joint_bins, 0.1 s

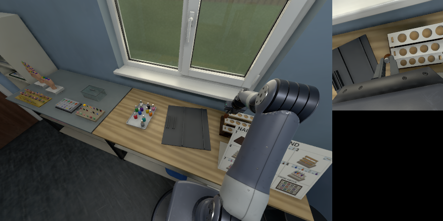R joints 7 50 72 7 38 -15, 665 -54 184, 35 3 -94, 8 -100 -1, 14. Torso joints 547. Base. Camera 16 179 810, 63 21 -75, 32 -95 0

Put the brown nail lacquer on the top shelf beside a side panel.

136 133 118 132 134 121 20 128 128 128 128
